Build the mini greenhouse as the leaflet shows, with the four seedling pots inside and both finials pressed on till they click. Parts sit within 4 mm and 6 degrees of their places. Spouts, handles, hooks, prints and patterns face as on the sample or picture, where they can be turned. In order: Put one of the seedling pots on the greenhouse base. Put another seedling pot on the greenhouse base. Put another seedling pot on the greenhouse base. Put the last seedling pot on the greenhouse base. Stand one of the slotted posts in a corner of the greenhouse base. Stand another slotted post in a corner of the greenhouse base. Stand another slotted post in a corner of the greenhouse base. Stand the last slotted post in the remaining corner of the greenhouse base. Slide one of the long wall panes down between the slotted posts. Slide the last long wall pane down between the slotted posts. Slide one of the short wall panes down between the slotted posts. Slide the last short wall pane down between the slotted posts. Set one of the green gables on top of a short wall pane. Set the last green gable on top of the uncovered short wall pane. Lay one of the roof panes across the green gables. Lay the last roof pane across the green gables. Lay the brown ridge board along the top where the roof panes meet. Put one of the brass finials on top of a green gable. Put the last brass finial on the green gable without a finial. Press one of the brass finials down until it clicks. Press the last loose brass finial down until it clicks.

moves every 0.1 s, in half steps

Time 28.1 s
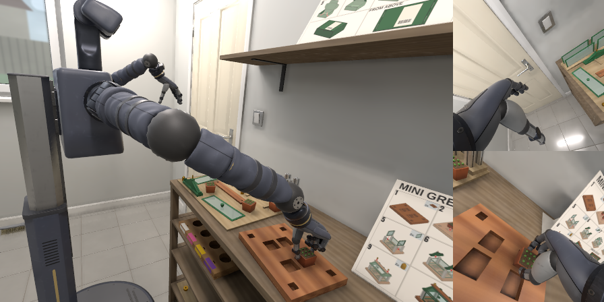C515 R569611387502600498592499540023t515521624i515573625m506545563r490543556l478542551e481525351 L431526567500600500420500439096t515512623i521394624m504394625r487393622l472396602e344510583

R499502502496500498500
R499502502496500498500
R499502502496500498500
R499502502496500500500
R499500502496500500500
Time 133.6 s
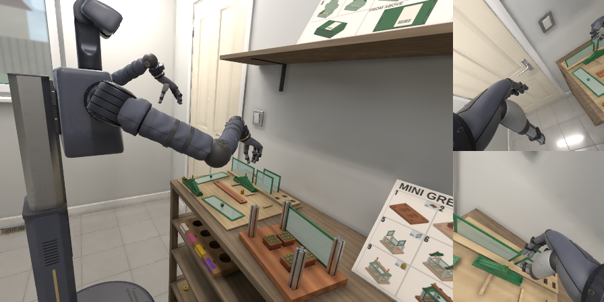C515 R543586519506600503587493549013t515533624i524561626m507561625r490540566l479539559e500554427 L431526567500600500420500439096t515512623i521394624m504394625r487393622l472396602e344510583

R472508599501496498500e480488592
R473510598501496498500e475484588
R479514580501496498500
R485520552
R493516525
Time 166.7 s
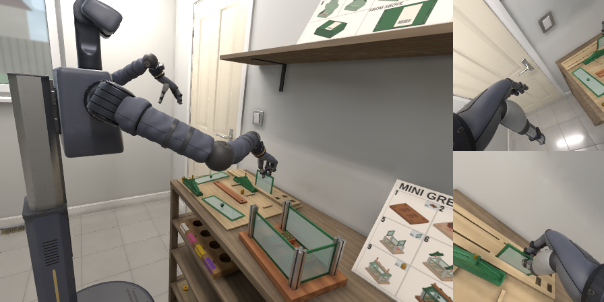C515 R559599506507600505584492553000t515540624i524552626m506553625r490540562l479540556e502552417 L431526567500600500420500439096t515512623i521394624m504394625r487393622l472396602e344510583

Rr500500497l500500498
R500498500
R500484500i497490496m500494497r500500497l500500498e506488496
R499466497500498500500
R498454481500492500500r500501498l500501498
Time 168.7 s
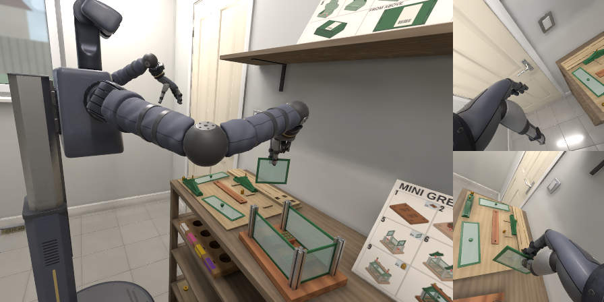C515 R552561442500600509499491600000t515540624i525551626m506554625r490543556l478542551e495532367 L431526567500600500420500439096t515512623i521394624m504394625r487393622l472396602e344510583

R492488417499462502500
R491496419499462502500
R492506422499464502500
R493516429498466499500
R495524447498476499500
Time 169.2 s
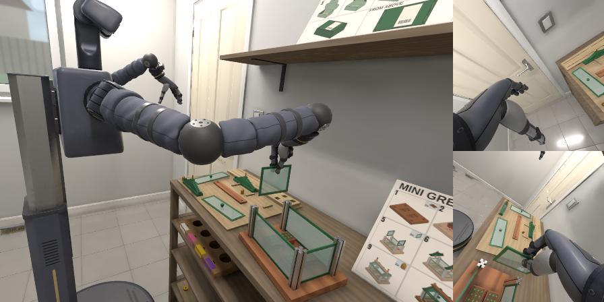C515 R549561423498600509468491594000t515540624i525551626m506554625r490543556l478542551e493530364 L431526567500600500420500439096t515512623i521394624m504394625r487393622l472396602e344510583

R496528470499486502500t504519493i496489496
R498520486499492502500
hold
hold
hold
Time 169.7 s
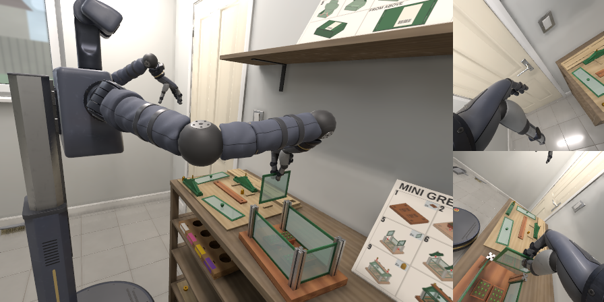C515 R549566418496600508461491592000t515539625i524550626m506553625r490543556l478542551e493531364 L431526567500600500420500439096t515512623i521394624m504394625r487393622l472396602e344510583

R499500502498504499500
R497500501498506499500
R498502499500506500500
R498502499500508500500
R498502499500508500500
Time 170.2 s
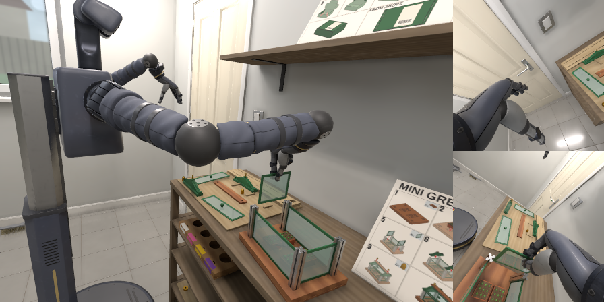C515 R548566418497600507467492594000t515539625i524550626m506553625r490543556l478542551e491530362 L431526567500600500420500439096t515512623i521394624m504394625r487393622l472396602e344510583

R498500499500506500500
R500502500500506500500
R499502502499506502500
R497502501499506502500
R498502499498506499500
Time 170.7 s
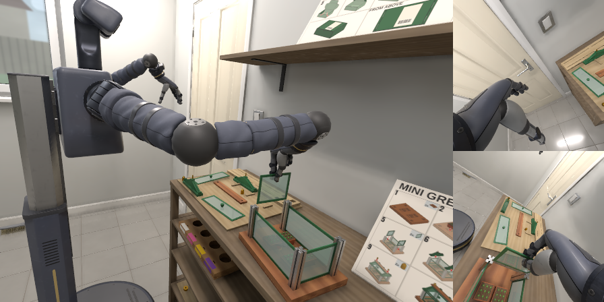C515 R548567419496600507472492596000t515539625i524550626m506553625r490543556l478542551e490529360 L431526567500600500420500439096t515512623i521394624m504394625r487393622l472396602e344510583

R498500499498508499500
R498500499500506500500
hold
R500500500
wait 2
R500504500
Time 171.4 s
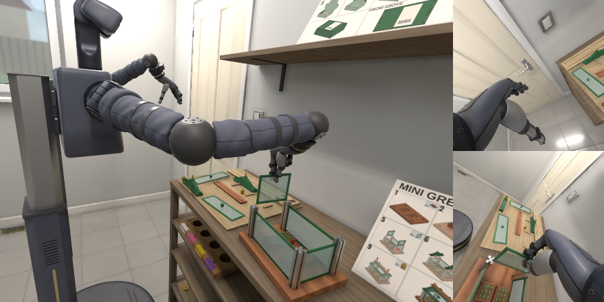C515 R548567418497600507475493597000t515539625i524550626m506553625r490543556l478542551e489529359 L431526567500600500420500439096t515512623i521394624m504394625r487393622l472396602e344510583

R500510500500502500500t505520492
R500510500
R500508500
hold
hold
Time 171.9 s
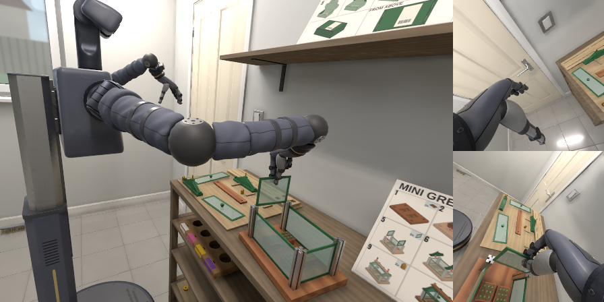C515 R548569419497600507476493597000t515539625i524550626m506553625r490543556l478542551e489529359 L431526567500600500420500439096t515512623i521394624m504394625r487393622l472396602e344510583

hold
R500520500500498500500
R500538500
R500550500500498500500
R500554500501496498500
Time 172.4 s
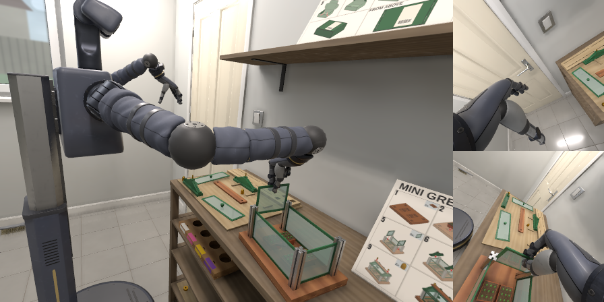C515 R548576418497600507475493597000t515539625i524550626m506553625r490543556l478542551e489531359 L431526567500600500420500439096t515512623i521394624m504394625r487393622l472396602e344510583

R500556500
R499556497500498500500
R499552497500498500500
R500546500e502508505
R500534500501498498500
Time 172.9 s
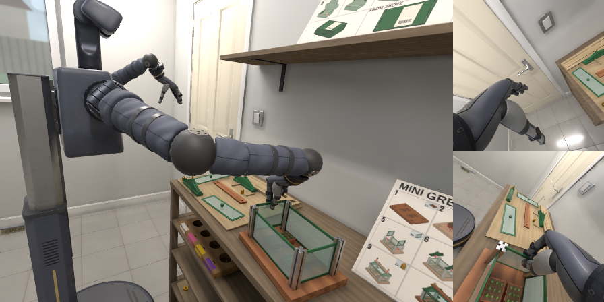C515 R548592418497600507473492596000t515539625i524551626m506553625r490543556l478542551e489535361 L431526567500600500420500439096t515512623i521394624m504394625r487393622l472396602e344510583

R500522500
R500518500
R500514500
R498508499
hold
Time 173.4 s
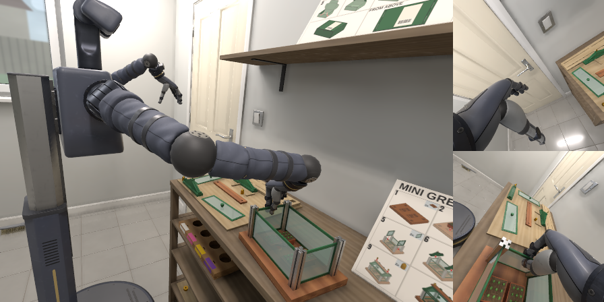C515 R548595418498600508472492596000t515539625i524551626m506553625r490543556l478542551e489536361 L431526567500600500420500439096t515512623i521394624m504394625r487393622l472396602e344510583

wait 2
Rt503510497i498494498m500497499
Rt500499500i500501500m500499500
Rt500498500i500502500m500502500
Rt500498500i500504501m500503500
Rt501498500i500505501m500505500
Rt501494500i500513500m500508500r500499502l500499501
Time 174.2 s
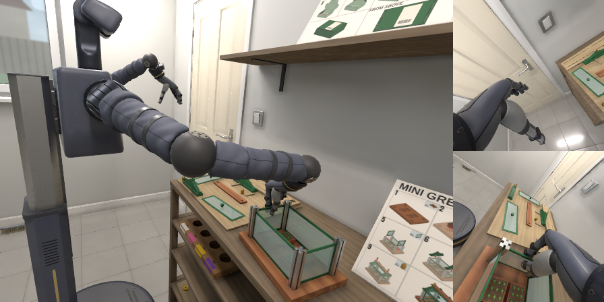C515 R548596418498600507472492596004t515535625i523552626m506557625r490543556l478542551e489536361 L431526567500600500420500439096t515512623i521394624m504394625r487393622l472396602e344510583

Rt501486499i500517498m500512500r500497503l501498505
Rt500490499i500518499r500498506l500499504
Ri500510499r500499504l501498504
Rt500499500i500503500l500499504
Rt500501500r500500502l501499504
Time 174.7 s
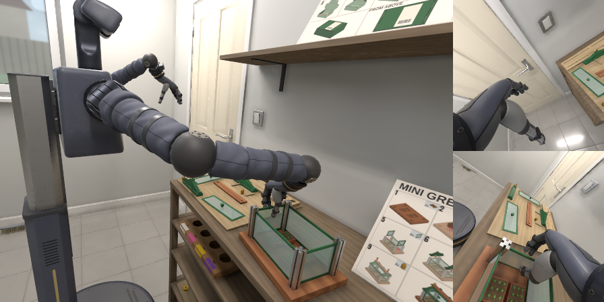C515 R548596418498600507472492596029t515524624i523569625m506568625r490540562l478539557e489536361 L431526567500600500420500439096t515512623i521394624m504394625r487393622l472396602e344510583

Rr500500502
R500488500i500499500r500500502
R500470500r500500502l500500501
R495456506500504500500r500500502
R485452519500508500500r500500502
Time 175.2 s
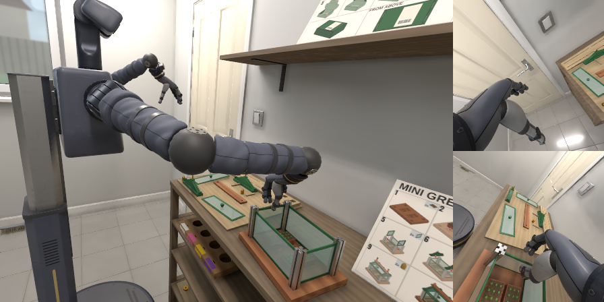C515 R547589419498600507474492596028t515525624i523568625m506568625r490540565l478539559e489534360 L431526567500600500420500439096t515512623i521394624m504394625r487393622l472396602e344510583

R468462536498516499500
R448480557498526499500
R435498571500532500500
R429508578499534502500
R427512579499536502500
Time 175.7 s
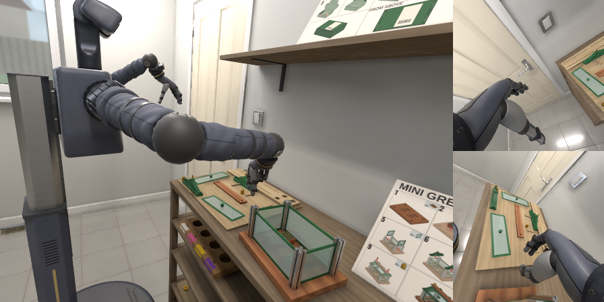C515 R532586437500600505500495600028t515525624i523568625m506568625r490540566l478539559e483526353 L431526567500600500420500439096t515512623i521394624m504394625r487393622l472396602e344510583

R429514580500536500500
R429512580500536500500
R426512581500536500500
R427512579500536500500
R429512580500536500500
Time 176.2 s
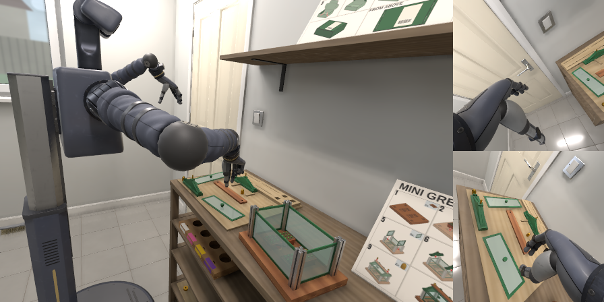C515 R513589456502600505530495595028t515525624i523568625m506568625r490540566l478539559e485530355 L431526567500600500420500439096t515512623i521394624m504394625r487393622l472396602e344510583

R430512580499536502500e535566558
R432512581500538500500e538578576
R433512579498538499500
R431512579498536499500
R430512580500536500500
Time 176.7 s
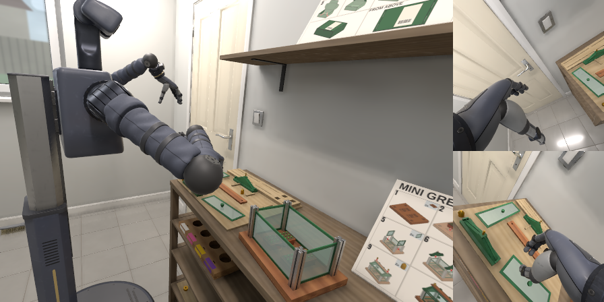C515 R494593478502600503560496580028t515525624i523568625m506568625r490540566l478539559e494553378 L431526567500600500420500439096t515512623i521394624m504394625r487393622l472396602e344510583

R430512580500536500500
R430512576498536499500
R434514573497534501500e477562641
R444518560497528501500e475542612
R462522540500518500500
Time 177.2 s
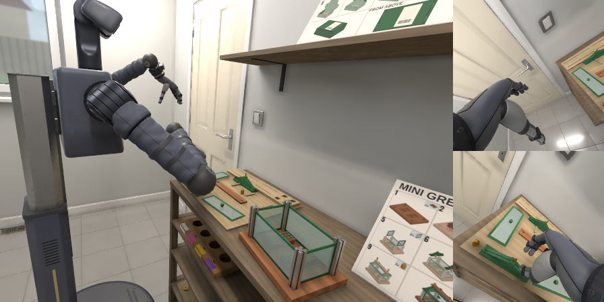C515 R475597500503600501583497555028t515525624i523568625m506568625r490540566l478539559e490573414 L431526567500600500420500439096t515512623i521394624m504394625r487393622l472396602e344510583

R480518520500510500500
R493508506
R500502500
hold
hold
